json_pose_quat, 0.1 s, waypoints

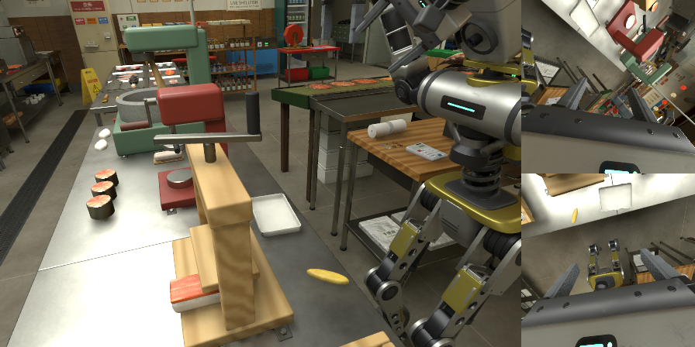R 383 -126 1337, 0 0 -100, 0 -100 0, 110. L 423 72 1335, 11 -77 -63, 49 -51 70, 75. Camera 792 546 1397, -26 -84 -47, -95 32 -3
{"right": {"position": [0.383, -0.126, 1.337], "rotation": [0.000, -1.000, 0.000, 0.000], "gripper": 0.110}, "left": {"position": [0.423, 0.072, 1.335], "rotation": [0.424, 0.867, 0.254, -0.062], "gripper": 0.075}}

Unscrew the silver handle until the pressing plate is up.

{"left": {"position": [0.466, 0.059, 1.320], "rotation": [0.595, 0.717, 0.348, -0.106]}}
